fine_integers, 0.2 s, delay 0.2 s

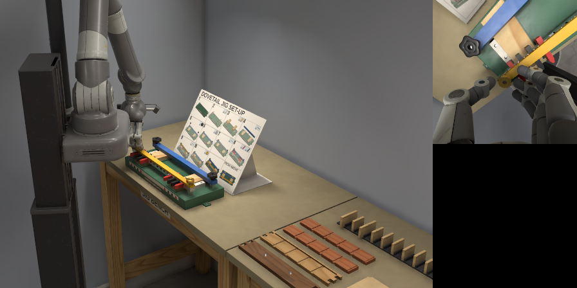R 174 323 106, 0 0 -100, -25 -97 0, 37, tips 0 -32 176, 30 33 178, 0 28 178, -30 29 178. Base. Camera 268 -1865 1053, 9 91 -40, 99 -10 0
17370,32262,10625,-31145,3912,-41,3655,0,-3164,17556,3034,3309,17778,0,2821,17757,-3034,2852,17822,0,0,0

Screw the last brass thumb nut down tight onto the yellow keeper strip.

17391,32224,13202,-31139,3911,-27,3670,0,-3193,17544,3034,2952,17783,0,2878,17714,-3034,2868,17816,-9,0,0
